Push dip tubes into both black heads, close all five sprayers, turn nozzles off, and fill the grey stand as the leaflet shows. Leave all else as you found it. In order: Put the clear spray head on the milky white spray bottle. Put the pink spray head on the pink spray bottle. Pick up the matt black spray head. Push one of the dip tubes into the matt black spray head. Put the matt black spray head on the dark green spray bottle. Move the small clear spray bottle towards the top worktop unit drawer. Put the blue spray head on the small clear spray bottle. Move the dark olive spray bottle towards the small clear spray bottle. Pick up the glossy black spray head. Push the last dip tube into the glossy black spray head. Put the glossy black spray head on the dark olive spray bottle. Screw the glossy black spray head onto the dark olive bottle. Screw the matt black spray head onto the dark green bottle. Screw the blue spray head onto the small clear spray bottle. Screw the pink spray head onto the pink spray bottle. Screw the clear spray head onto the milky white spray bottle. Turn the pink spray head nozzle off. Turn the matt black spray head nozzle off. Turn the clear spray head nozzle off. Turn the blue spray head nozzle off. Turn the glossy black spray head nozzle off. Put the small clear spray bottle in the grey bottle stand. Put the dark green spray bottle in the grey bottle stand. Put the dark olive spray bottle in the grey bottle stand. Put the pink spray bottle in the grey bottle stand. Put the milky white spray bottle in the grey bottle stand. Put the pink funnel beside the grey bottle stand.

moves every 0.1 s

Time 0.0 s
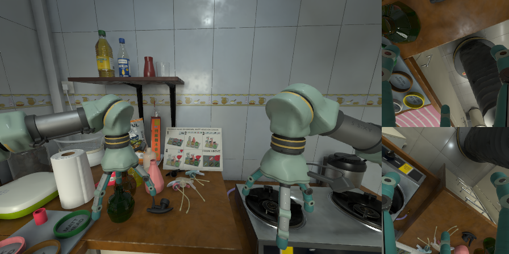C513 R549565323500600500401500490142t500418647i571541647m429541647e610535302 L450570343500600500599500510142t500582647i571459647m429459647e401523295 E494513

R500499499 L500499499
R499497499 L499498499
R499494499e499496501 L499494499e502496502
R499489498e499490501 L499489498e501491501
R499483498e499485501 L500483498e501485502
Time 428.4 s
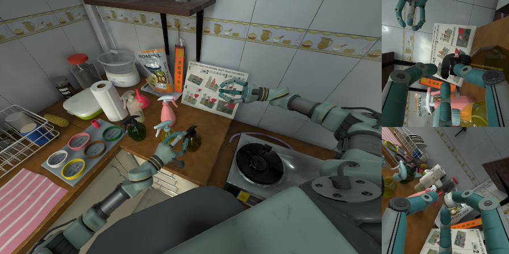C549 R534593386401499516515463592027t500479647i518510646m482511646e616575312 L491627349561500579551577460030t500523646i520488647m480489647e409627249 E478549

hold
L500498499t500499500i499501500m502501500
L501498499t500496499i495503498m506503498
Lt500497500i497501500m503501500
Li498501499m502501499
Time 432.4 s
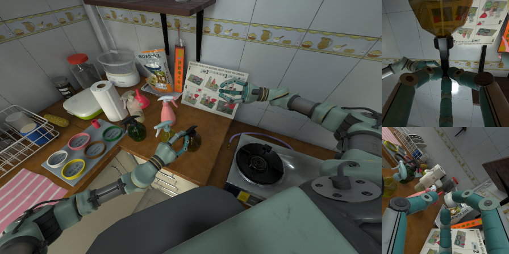C549 R534593386401499516515463592027t500479647i518510646m482511646e615575312 L491627349561500579428541556009t500512646i510493646m488495647e399614262 E478549

Lm511502495
L499498499500500501500i495507496m512502494
Lt500494497i494508496m514502494
Lt500493496i492509494m515503493
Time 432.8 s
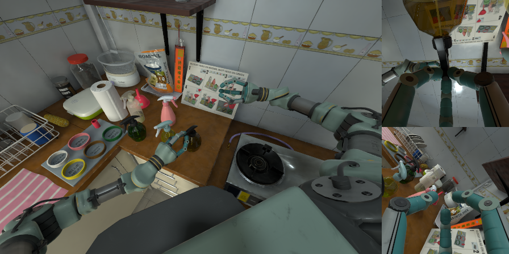C549 R534593386401499516515463592027t500479647i518510646m482511646e615575312 L491627350561500579427538557009t500512646i510492646m488495647e399613263 E478549

Lt500492496i492510494
hold
Lt500496498i496505497m507501497
Lt500500501i500499500m500500501
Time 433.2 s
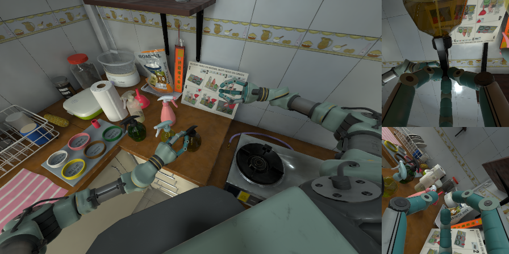C549 R534593386401499516515463592027t500479647i518510646m482511646e615575312 L491627350561500579427538557009t500512646i510493646m489495647e399613263 E478549

Lt500502500i501499500m499499500
Lt500503500i502499500m498499500
Lt500504499i503499499m497498499
Lt500506500i506498500m494496499
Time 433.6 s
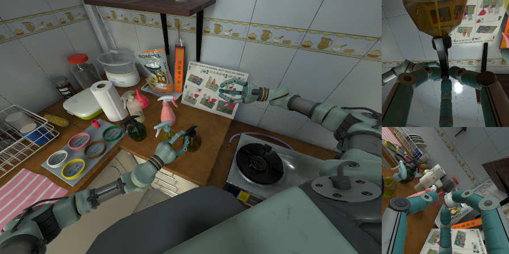C549 R534593386401499516515463592027t500479647i518510646m482511646e616575312 L491627350561500579427538557015t500516646i512491646m486494647e399613263 E478549

hold
Lm497497500
Lt500502500i502500500
Lm500499500
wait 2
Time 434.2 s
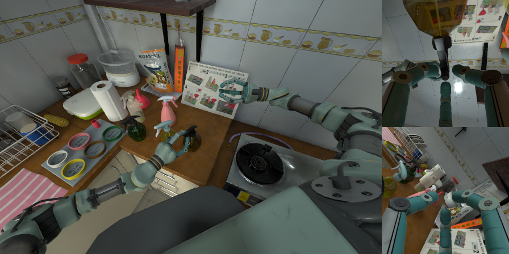C549 R534593386401499516515463592027t500479647i518510646m482511646e616575312 L491627350561500579427538557026t500521646i518489647m482490646e399613263 E478549

L492498488
L483496478
L472486473e470488481
L465474474e463478483
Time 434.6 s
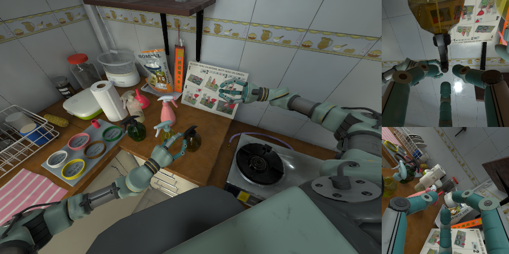C549 R534593386401499516515463592027t500479647i518510646m482511646e615575312 L487626344561500579427538557026t500521646i518489647m482490646e394612258 E478549

L461462479e459468486
L459456482e459463486
L459453484e460460485
L459452484e462458482
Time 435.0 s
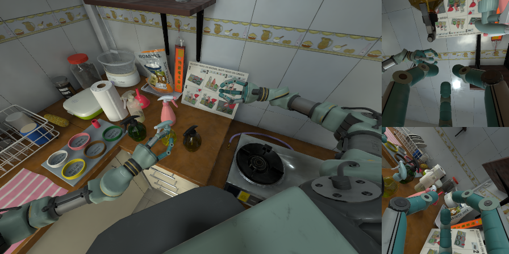C549 R534593386401499516515463592027t500479647i518510646m482511646e616575312 L473613338561500579427538556026t500521646i518489647m482490646e380600253 E478549

L459452484e464458478
L458452484e467459474
L456454483e469461468
L453458483e472466461
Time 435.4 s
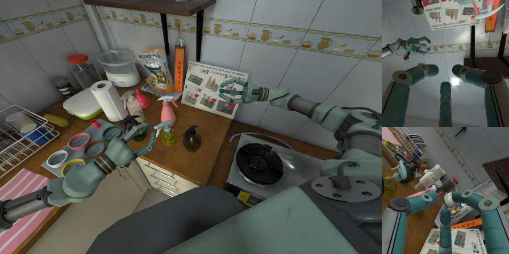C549 R534593386401499516515463592027t500479647i518510646m482511646e616575312 L459598333561500579427538556026t500521646i518489647m482490646e368586245 E478549

L449466481e477476452
L447474481e483490444
L451485482e492506445
L458494484e501522451
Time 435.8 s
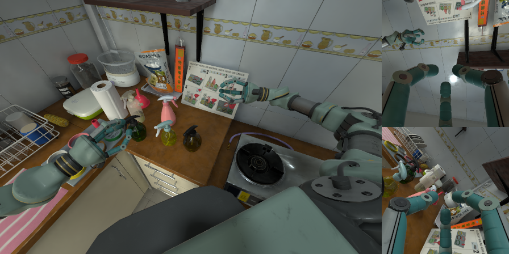C549 R534593386401499516515463592027t500479647i518510646m482511646e616575312 L444589328561500579427538557026t500521646i518489647m482490646e361580227 E478549

L463500486e509533456
L463504486e513537459
L457508485e515534459
L451509483
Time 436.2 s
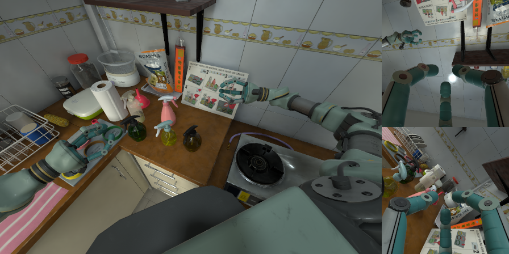C549 R534593386401499516515463592027t500479647i518510646m482511646e616575312 L429590323561501579427538557026t500521646i518489647m482490646e364590213 E478549

L446510480
L447509480
L462506485
L480502492
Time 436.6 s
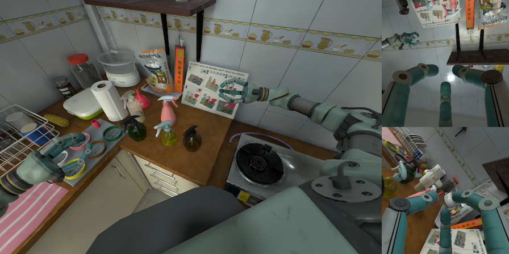C549 R534593386401499516515463592027t500479647i518510646m482511646e616575313 L414593318561501579427538557026t500521646i518489647m482490646e368595201 E478549

hold
hold
hold
hold
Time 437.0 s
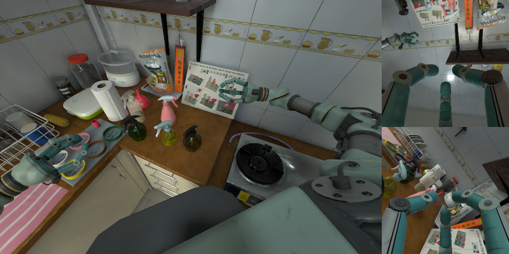C549 R534593386401499516515463592027t500479647i518510646m482511646e616575312 L411593317561500579427538557026t500521646i518489647m482490646e368595200 E478549

hold
B501501501
B504506510
B509514525
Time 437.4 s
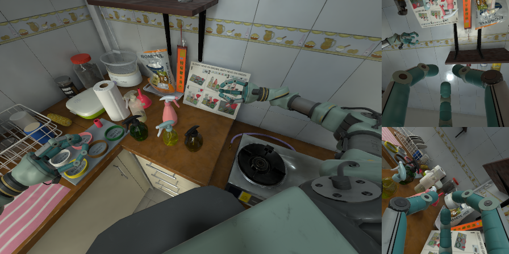C549 R534593386401499516515463592027t500479647i518510646m482511646e616575312 L411593317561500579427537557026t500521646i518489647m482490646e367595202 E478549

B514524540
B519532553
B523538563
B524541569
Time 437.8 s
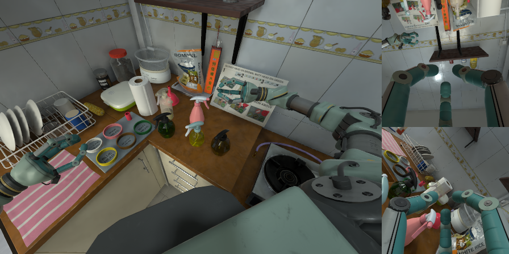C549 R533593386401499516515463592027t500479647i518510646m482511646e614576313 L410593317561500579427538556026t500521646i518489647m482490646e367595200 E478549

B524542570
B523539566
B520534558
B516527546
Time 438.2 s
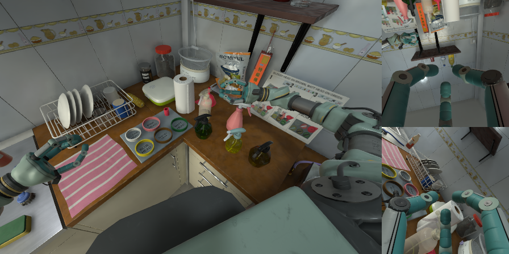C549 R535593386401500516515463592027t500479647i518510646m482511646e621575309 L412594317561500579427538557026t500521646i518489647m482490646e371595201 E478549

B511519531
B505509515
hold
hold
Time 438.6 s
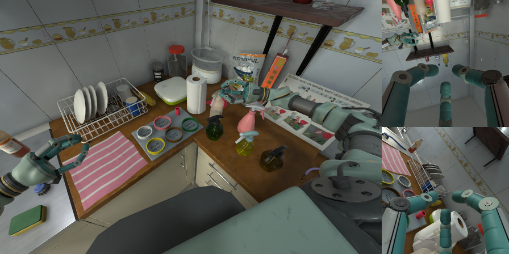C549 R535593386401499516515463592027t500479647i518510646m482511646e617575312 L412593317561500579427538557026t500521646i518489647m482490646e369595200 E478549

hold
hold
hold
hold
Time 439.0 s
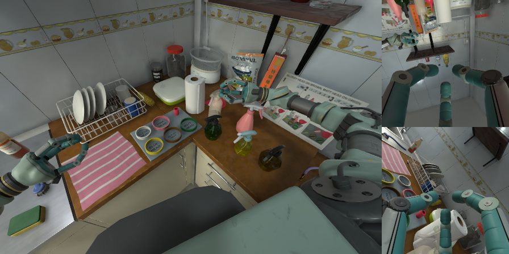C549 R534593386401499516515463592027t500479647i518510646m482511646e616575313 L411593317561500579427538557026t500521646i518489647m482490646e368595200 E478549

hold
hold
hold
hold
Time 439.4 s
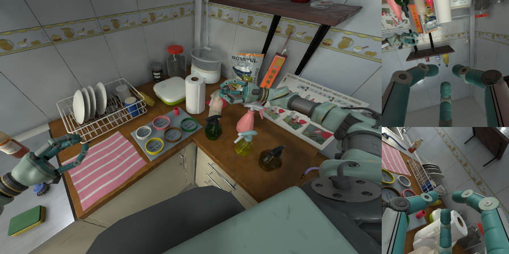C549 R534593386401499516515463592027t500479647i518510646m482511646e616575313 L411593317561500579427538557026t500521646i518489647m482490646e368595200 E478549

hold
hold
R506503492505499489500t500497500i502502501m497501501
R514507485510499479500t500489500i510506501m490505501
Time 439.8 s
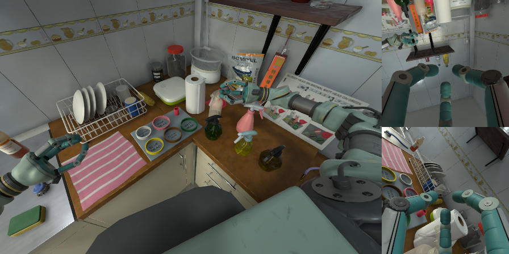C549 R535594386401501515514462591028t500478647i519510647m481511646e616575312 L411593317561500579427538557026t500521646i518489647m482490646e368595200 E478549

R520509480513498471500t500481500i517510500m483509500
R522511478514496468500t500480500i518511500m482510500
R522511478514494467500
R521511479514492467500
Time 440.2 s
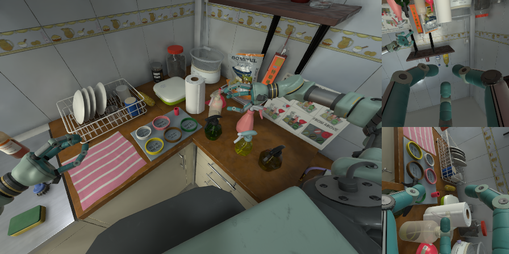C549 R541599379407533515494446584070t500456647i537521647m463521647e623564307 L411593317561500579427538557026t500521646i518489647m482490646e368595200 E478549

R520512479513491468500
R520512479512490468500
R520512479510488468500
R521512479510487468500
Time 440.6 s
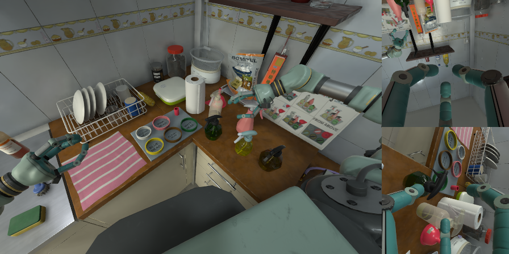C549 R550605372426566511460443572074t500455647i539523647m461522647e626557303 L411593317561500579427538557026t500521646i518489647m482490646e368595201 E478549

R520512479509486468500
R520513479508485468500
R520513480506484468500
R520513480504483468500
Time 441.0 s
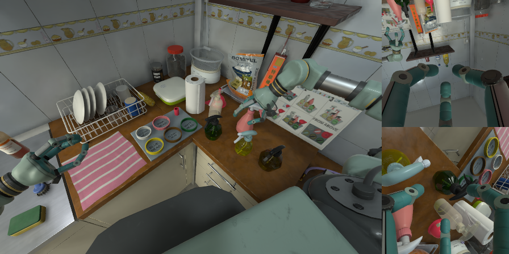C549 R557610365453588507430458557074t500455647i539523647m461522647e626556303 L411593317561500579427538557026t500521646i518489647m482490646e368595201 E478549

R520513480503482469500
R519513480501481469500
R519514480500480469500
R518513481499482471500
